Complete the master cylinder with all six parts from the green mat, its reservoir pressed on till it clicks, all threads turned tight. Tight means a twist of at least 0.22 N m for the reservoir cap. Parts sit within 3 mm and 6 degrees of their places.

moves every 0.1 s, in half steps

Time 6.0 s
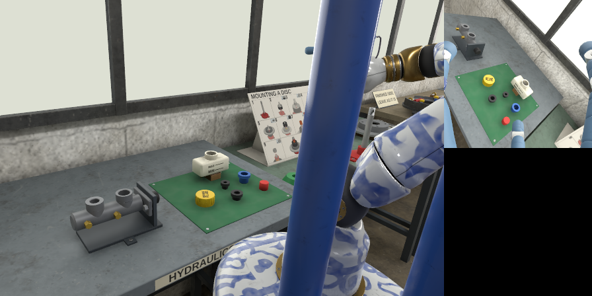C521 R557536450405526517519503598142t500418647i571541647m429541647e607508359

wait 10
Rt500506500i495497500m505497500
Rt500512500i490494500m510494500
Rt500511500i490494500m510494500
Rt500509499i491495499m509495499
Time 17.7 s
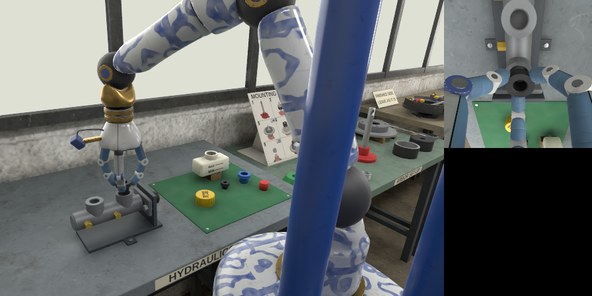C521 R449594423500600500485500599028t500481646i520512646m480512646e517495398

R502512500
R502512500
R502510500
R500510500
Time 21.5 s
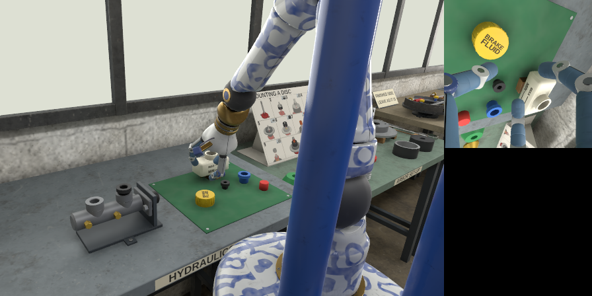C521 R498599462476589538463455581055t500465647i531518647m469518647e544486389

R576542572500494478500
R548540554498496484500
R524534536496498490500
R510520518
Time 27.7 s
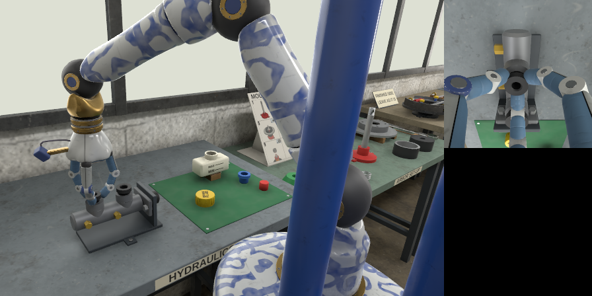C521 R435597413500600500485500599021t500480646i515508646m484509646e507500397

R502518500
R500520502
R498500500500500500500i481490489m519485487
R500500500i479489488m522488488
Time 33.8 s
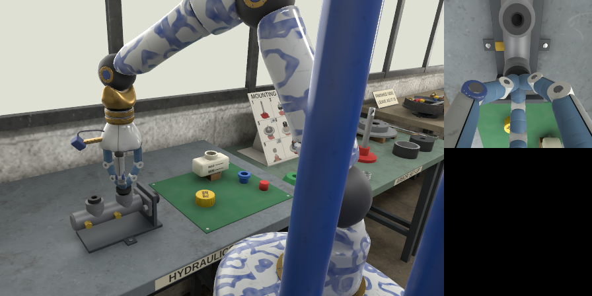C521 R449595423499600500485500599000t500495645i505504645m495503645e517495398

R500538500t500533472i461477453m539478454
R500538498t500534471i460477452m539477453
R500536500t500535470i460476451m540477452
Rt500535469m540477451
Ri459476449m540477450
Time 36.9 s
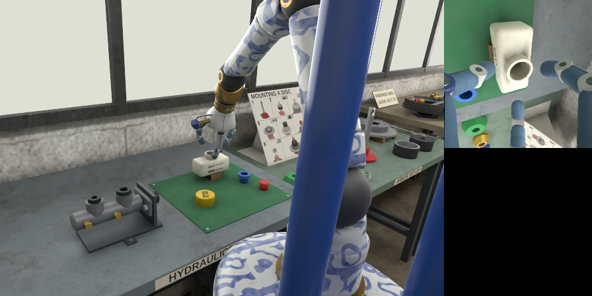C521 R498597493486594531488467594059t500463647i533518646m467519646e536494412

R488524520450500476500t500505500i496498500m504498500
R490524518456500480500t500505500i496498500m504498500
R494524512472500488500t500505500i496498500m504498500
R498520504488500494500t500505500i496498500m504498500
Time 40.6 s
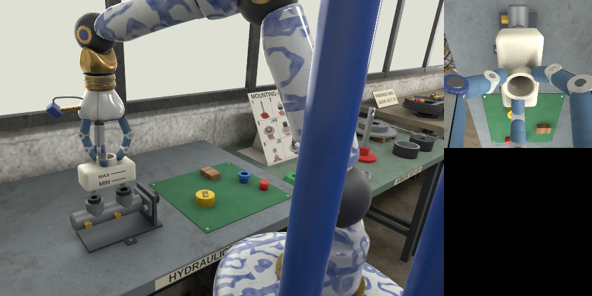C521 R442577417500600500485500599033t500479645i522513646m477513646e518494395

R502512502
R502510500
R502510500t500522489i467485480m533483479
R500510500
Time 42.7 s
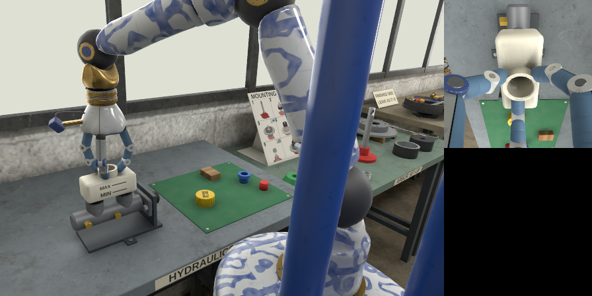C521 R442583417500600500486499599033t500479645i522513645m477513645e516495396

R502534504t500529483i463479473m538478473
R502534504
R502522504
R502510504
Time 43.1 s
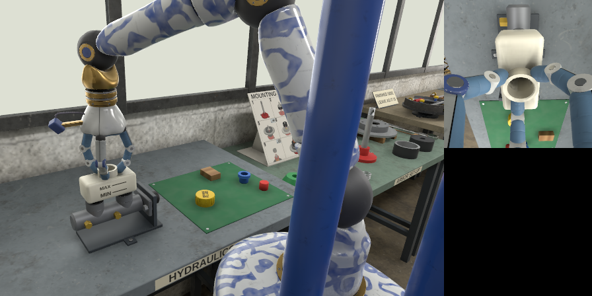C521 R442584417499600501486499599032t500479644i522512645m477513645e516495396

R502500504
R502494504
R502492504
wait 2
R502498500
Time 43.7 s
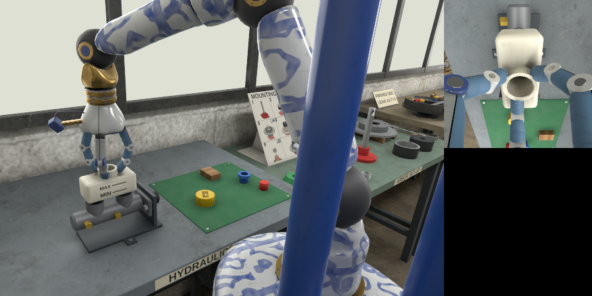C521 R442583417500600500486500599033t500479645i522511645m477512646e516495396

hold
hold
hold
R502498500
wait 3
Rt500528484i464481475m537479474
R502496502t500514494i481490491m520489491
R502494504t500499500i499500500m501500500
Ri501500500m499500500
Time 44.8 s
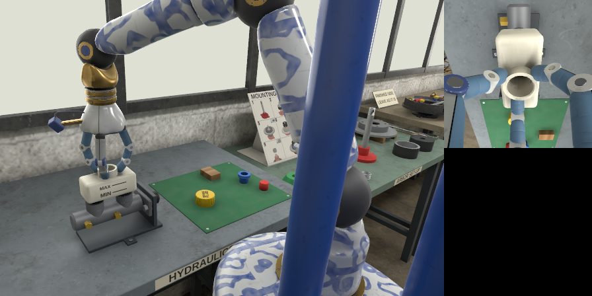C521 R442583417500600500486500599035t500477645i523512646m476513646e516495396

Rt500499500i501501500m499501500
Rt500500499i500501499m499501499
Rt500499499i501502499m498502499
Rt500498499i501502499m498502500
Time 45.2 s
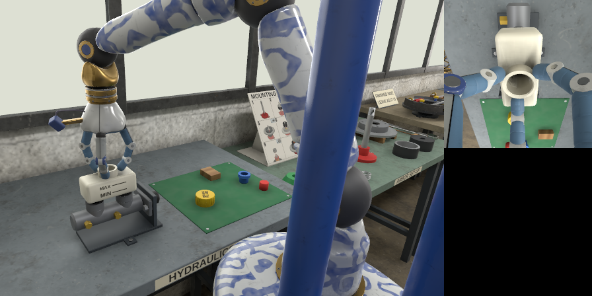C521 R442583417500600500486500599040t500474645i526513646m474514646e516494396

Rm499501500
R500496500t500496500i502501500m499501500
R502474502t500493501i504502501m497502501
R514454508502498504500t500493501i504503501m496502501
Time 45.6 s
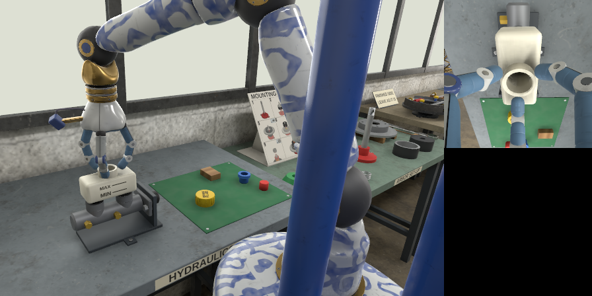C521 R442581418500600500486500599046t500470645i528515646m473516646e517494395

R554462528510488518500t500495501m497502501
R596484550520476532500
R622504562534468540500m499501500
R624518562546464540500
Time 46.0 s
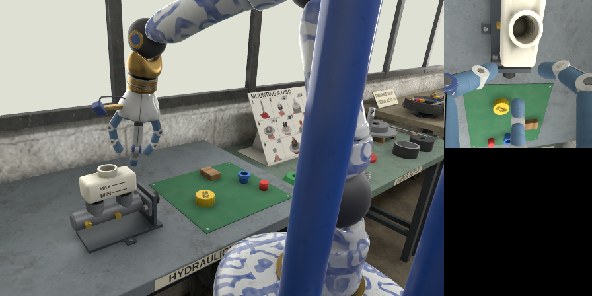C521 R458577427479597512473482595054t500465646i530517646m470517647e538486384

R620528562548462524500
R618532564542460502500
R614536566536460482500
R612538564532460470500
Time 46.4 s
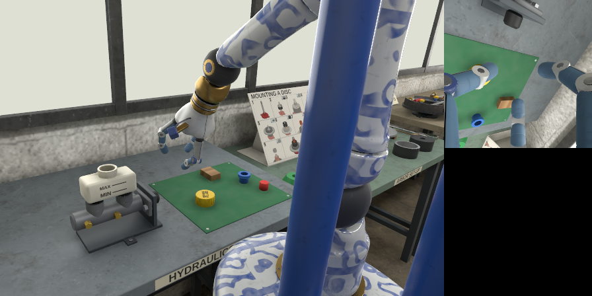C521 R482583441465588532451454574054t500465646i530517646m469518647e553484372

R612540566528460464500
R612540566522460462500
R612542568518460460500
R612544568516462460500
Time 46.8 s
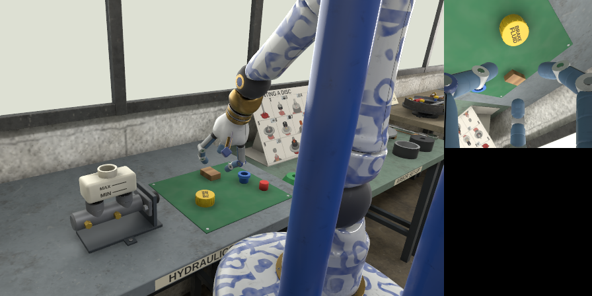C521 R505591455476589539422459547054t500465646i530517646m469518647e553484376

R612546568514464460500
R608548568512468464500
R604550568506472468500
R596550564500478470500
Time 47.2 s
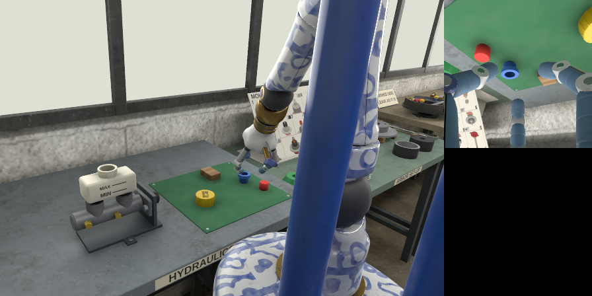C521 R525599467487590542407474526054t500465646i530517646m469518647e547485387

R572544550496486478500
R546534534494492486500
R520520518
hold
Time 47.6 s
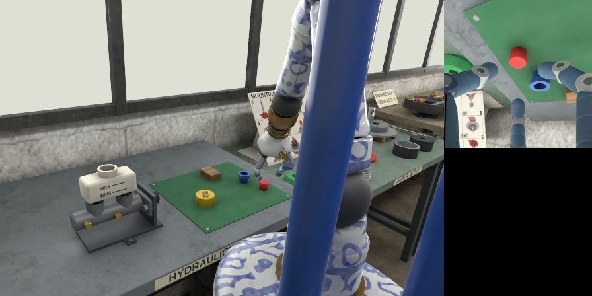C521 R539607476495592539402487517054t500465646i530517646m469518647e545488398

R500502500
hold
R500502502498500500500t500502500i498499500m502499500
R498512506482500498500t500504500i496498500m504497500
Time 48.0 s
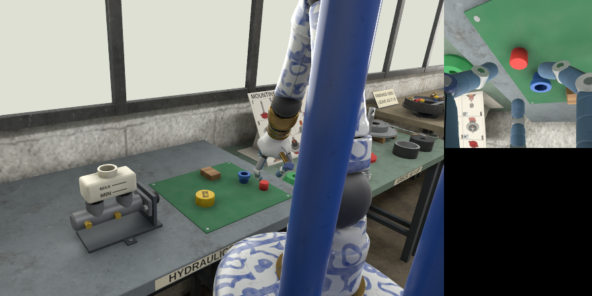C521 R539607476495592538402487517054t500465646i530517646m470518647e544488399

R498526512466500496500
R498536520452500492500t500504500i496498500m504498500
R498538520448500492500t500504500i496498500m504498500
R500534514462500496500t500504500m504498500
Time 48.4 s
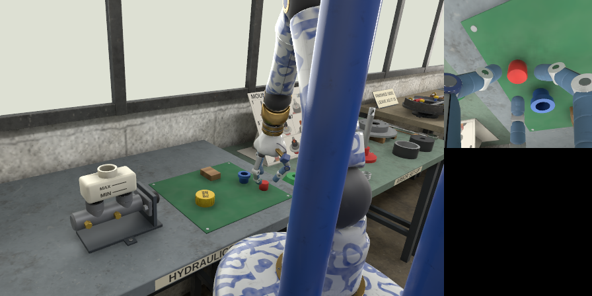C521 R538614479499600509402498519043t500471646i525515646m474515647e538495414

R500530506480500498500t500504500i496498500m504498500
R500518500t500504500i497498500m504498500
Rt500504500i497498500m504498500
Rt500504500i497498500m504497500
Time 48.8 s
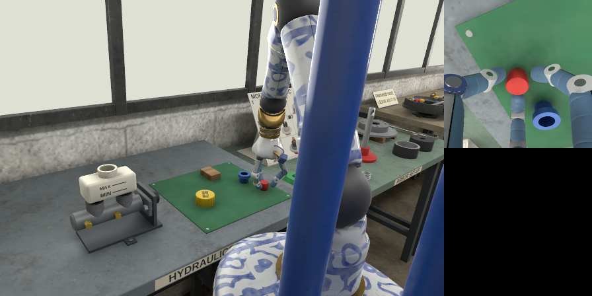C521 R538618479500600500402500519033t500476646i522513646m479512647e536499420

Rt500504500i497498500m504497500
Rt500504501i497498501m504497500
Rt500504501i496498501m505498500
Rt500499500i496498500m501500500
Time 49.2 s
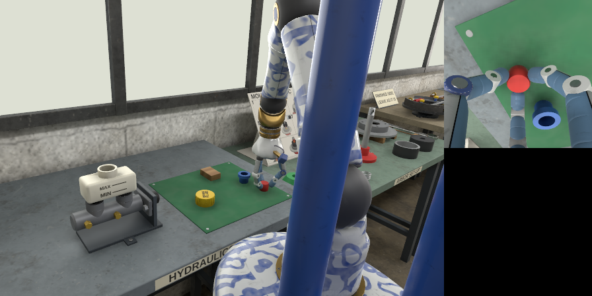C521 R538618479500600500402500519026t500480647i519511647m482510647e536499420

Rt500503498i496498498m504498498
R500496500t500507496i491495495m509494495
R494480496500498500500t500509497i491495495m511493495
R482460488504494502500t500508497
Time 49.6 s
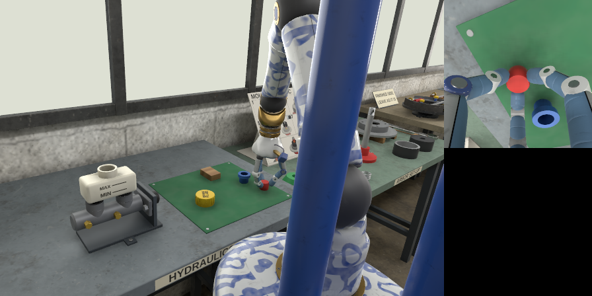C521 R538617479500600500402500519024t500480646i518510646m483509647e537498419

R452446468516488504500
R424440450530480506500
R410440438544472510500i491495496
R406442434554466516500t500509496i490494495m511494494
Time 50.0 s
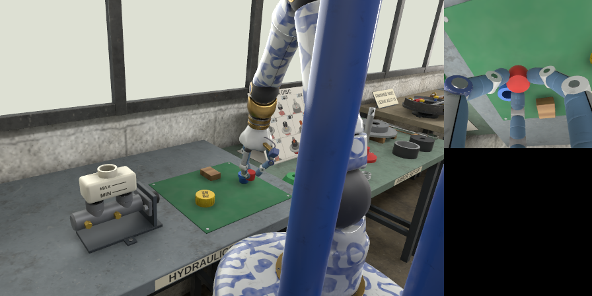C521 R524605470495598520400494505024t500480646i518510646m483509647e540489399

R404446432546462516500t500510496i489493494m513493493
R402448434534460512500t500511495i487492493m514492492
R400450438518458506500m513492493
R402450438508458502500
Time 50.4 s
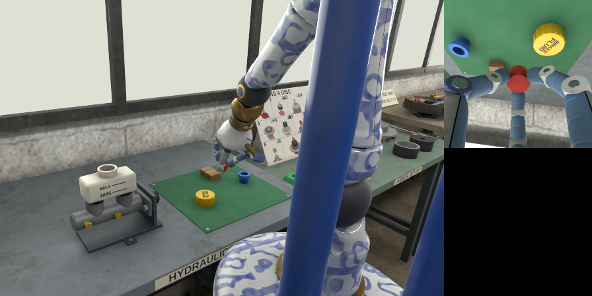C521 R504594457477588541404487474023t500481646i518510646m484509646e550484379

R400452436502456498500
R398452436502454496500
R398454438502454498500
R398456438500456498500
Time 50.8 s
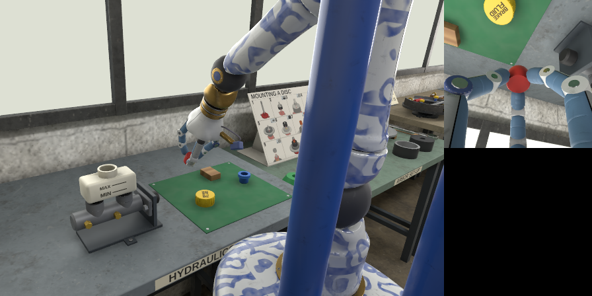C521 R483584444467588535417491445023t500481646i518510646m484509646e553484374

R396456438498458494500
R396458438494460488500
R394462440482462472500
R394466442472466456500
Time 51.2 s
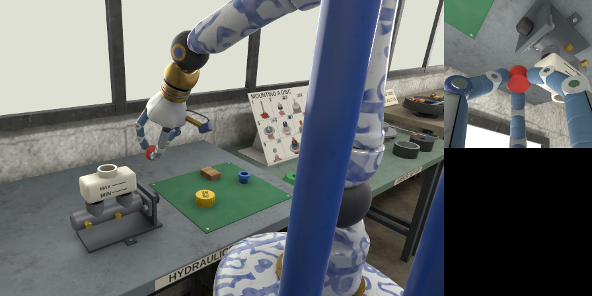C521 R462575430469593521435495424023t500481646i518510646m484509646e545485379

R394474444470472448500
R404484448474476452500e362544558
R430500460482484468500
R458514476490492486500
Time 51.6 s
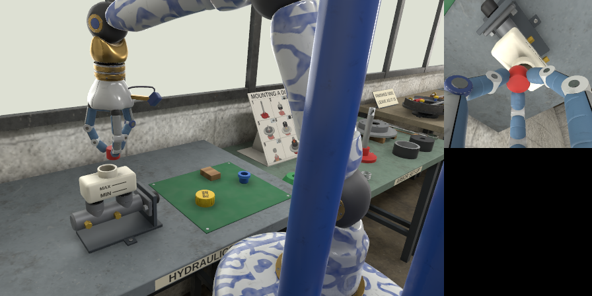C521 R444572419498600502448500414023t500481646i518510646m484509646e520492390

R482512490496498496500m512491493
Rt500507497i491495496m508493496
hold
hold
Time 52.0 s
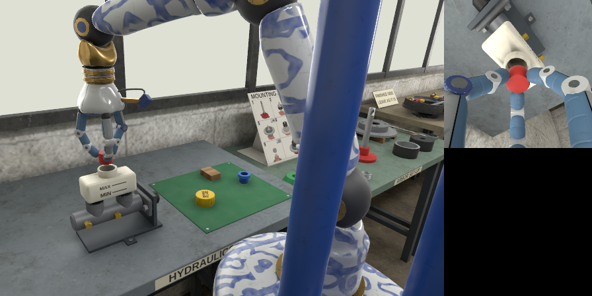C521 R442573418500600500449500414023t500480646i518510646m483509647e517493391

Rt500508497
hold
R500502500
R502506500
R502510500
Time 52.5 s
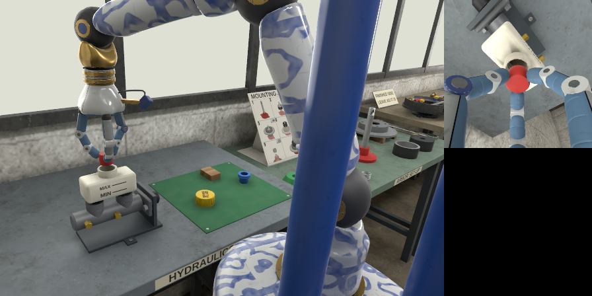C521 R442574418500600500449500414024t500480646i517510646m483509647e517493391

R502510502
R502510502
R502512500
R500512500
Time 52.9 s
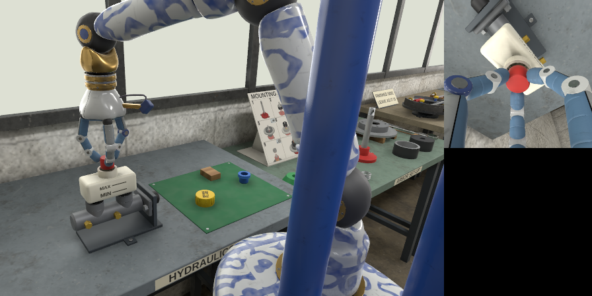C521 R442577418500600500449500414024t500480646i517510646m483509647e516494391

R500512500
R500510500
R500510500
R500508500
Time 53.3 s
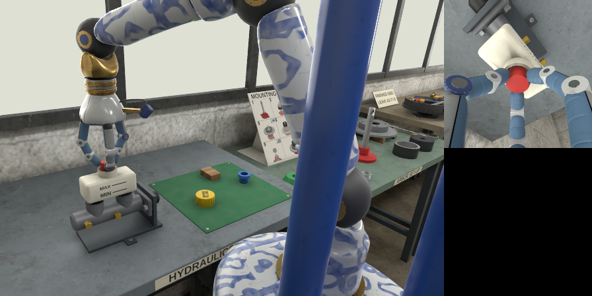C521 R442579418500600500449500414024t500480646i517510646m483509647e516494391

hold
hold
hold
Rt500504499i496497498m505497498
Rt500499500i499500500m501500500
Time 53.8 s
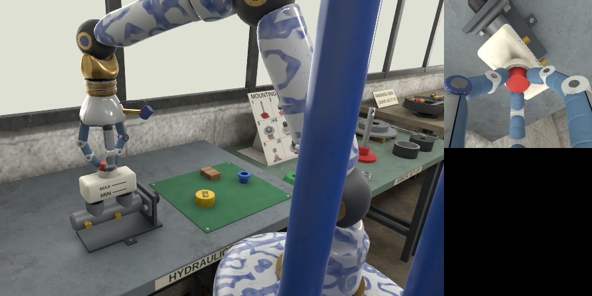C521 R442579418500600500449500414024t500479647i518510646m483509647e516494391

Ri501501500m499500500
Rt500499500i501501500m498501500
Rt500498500i502501500
Rt500497500i502501500m498501500
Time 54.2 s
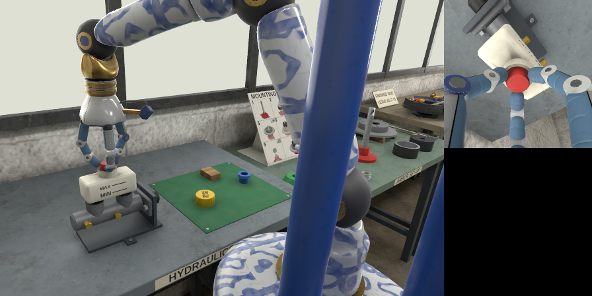C521 R442579418500600500449500414028t500478647i519511647m481510647e516494391

Ri502501500m498501500
Rm497502500
Rm498502500
hold
R502490502t500496500i504502500m497503500
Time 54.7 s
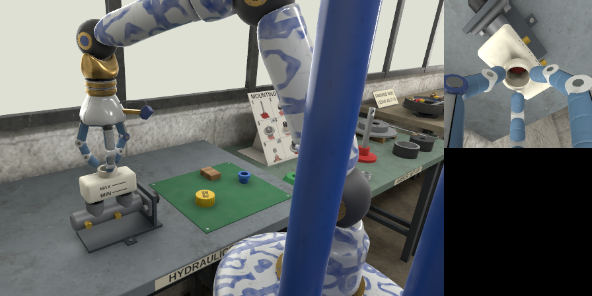C521 R442579418500600500449500414033t500475647i521512647m478512647e516494391

R506468504t500490500i509505500m492505500
R526464518504500506500t500486500i513508500m488507500
R562486544512498520500t500488500i511507500m489507500
R592510566522496536500
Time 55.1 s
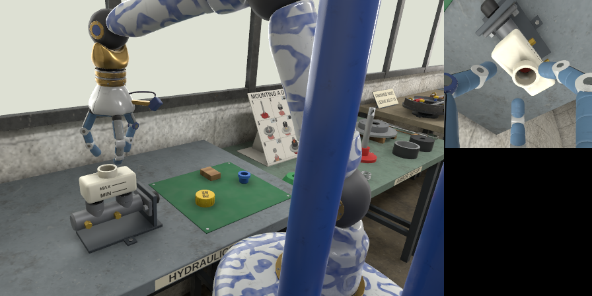C521 R448575422493600504450500414059t500462647i532519647m468518647e524490389

R606522574534494546500
R606528574540494542500
R604532572538496526500
R602536574530498510500
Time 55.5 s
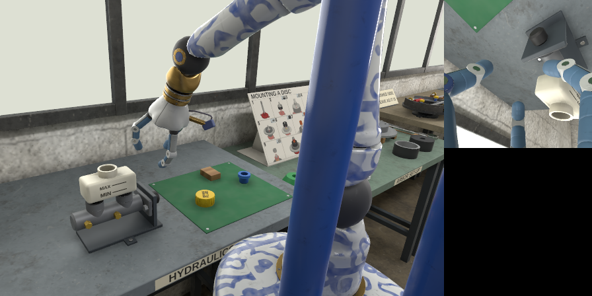C521 R468580439466590526452507412066t500459647i535521647m465521647e546485379

R600536576522498496500
R598538578518498486500
R596538580514498482500
R596540578512498482500
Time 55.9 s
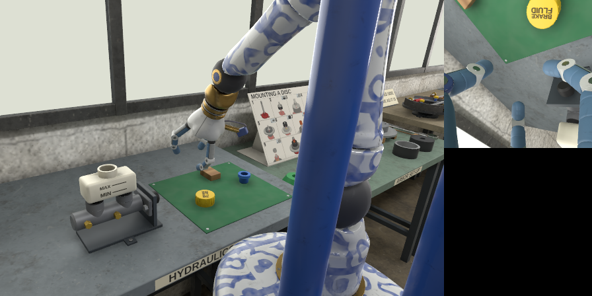C521 R489588455470588537455522413066t500459647i535521647m465521647e548485380

R598540578512498482500
R598542580510498480500
R596544582508498480500
R592546580504498480500
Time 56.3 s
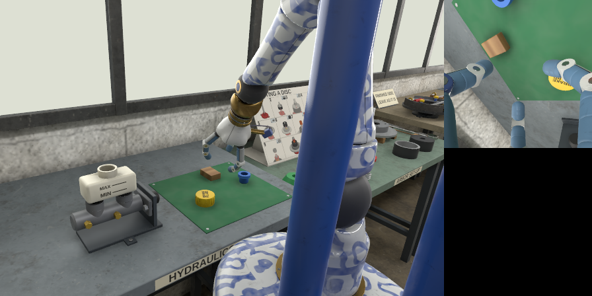C521 R508596471480588543460533414066t500459647i535521647m465521647e544486389

R586546574500500482500
R572544564498500484500
R548536548496500490500
R526524530498500494500
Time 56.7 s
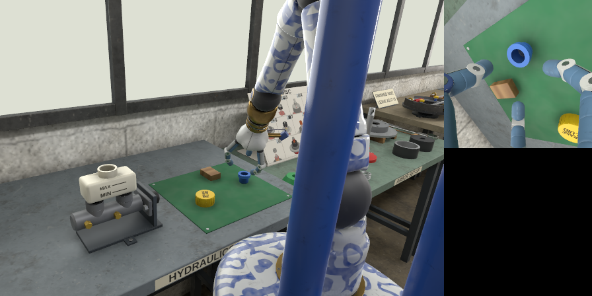C521 R522604483488590542464536414066t500459647i535521647m465521647e541490402

hold
R502502502
hold
hold
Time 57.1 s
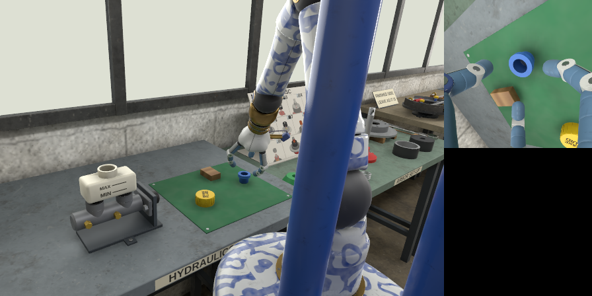C521 R525606486490590542465536414066t500459647i535521647m465521647e541490405

R498512508482500496500t500506500i496497500m505497500
R498526518462500490500e478528560
R496536526446500486500t500506500i496497500m505497500
R498536526444502486500t500506500i495497500m505497500
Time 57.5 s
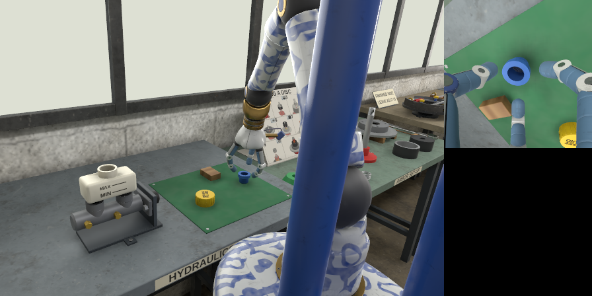C521 R524612488497599515466513407055t500466647i531518647m469518647e537496415

R498534518458502490500t500506500i495498500m505497500
R500530510478500496500t500506500i495498500m505497500
R500516502t500506500i495498500m505497500
R500504500498500500500t500506500i496497500m505497500
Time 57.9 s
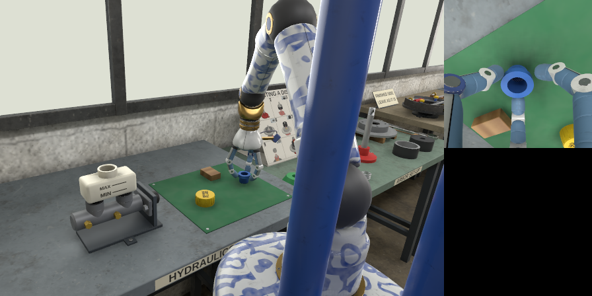C521 R524617490500600500466500406043t500472647i526516647m475515647e534504426

Rt500506500i496497500m505497500
Rt500501500i496497500m501499500
Ri496497500
Ri495497500m500499499
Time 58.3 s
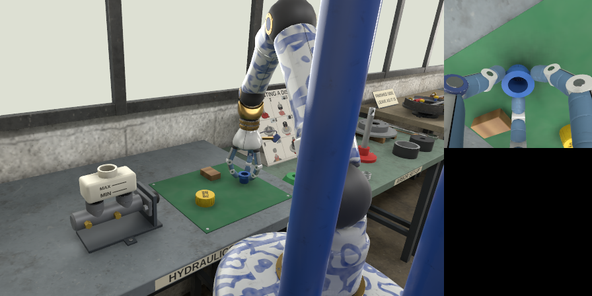C521 R524617490500600500466500406037t500474647i522512647m476515648e534504427

Rt500506498i496498498m507495497
Rt500512496i491495496m513492495
R500498498t500513495i490494494m515491494
R494478492502498500500i489494495
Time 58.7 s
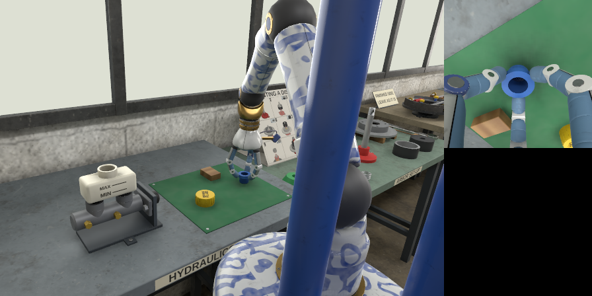C521 R524616490500600500466500406034t500476647i521512646m477514647e534504426

R482456482506494502500t500511496
R454440458520486506500
R428436434538478512500
R412434418552472518500
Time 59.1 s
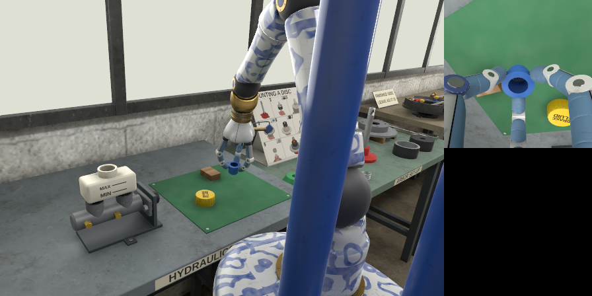C521 R513604480493598519477517404034t500476647i521512646m477514647e536494411

R414440416556468522500i489493495m514490494
R412444418542464518500t500513495i487492494m516489493
R410444416526462512500t500514494i485491493m517488492
R406444418512460504500t500515494m518488492
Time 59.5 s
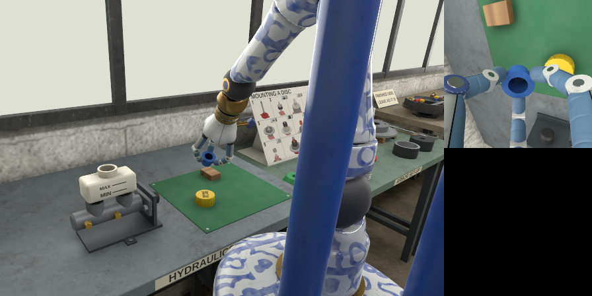C521 R494592463474588541498542409033t500476647i521512646m478514647e544486387

R406446418504458500500
R404448418500458496500
R404448418500458496500
R404450420500458496500
